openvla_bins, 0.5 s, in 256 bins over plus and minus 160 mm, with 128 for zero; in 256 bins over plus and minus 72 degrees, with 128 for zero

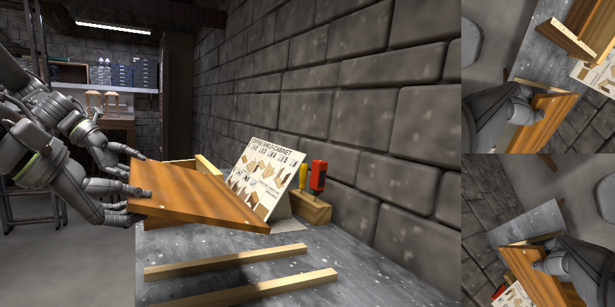R -127 57 377, 75 -7 65, 0 99 11, 7, tips 15 45 103, 17 65 105, 3 63 105, -11 59 101, -23 61 91. L -206 12 589, 100 7 -1, 6 -96 -28, 7, tips 14 -41 103, 18 -61 104, 3 -60 104, -10 -56 102, -23 -74 92. Base. Camera 406, 5 -98 -19

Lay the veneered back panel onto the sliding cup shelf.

129 128 127 128 128 128 0 128 128 128 128 128 128 128 128 128 128 128 128 128 128 128 128 128 127 128 128 128 0 128 128 128 128 128 128 128 128 128 128 128 128 128 128 128 127 152 128
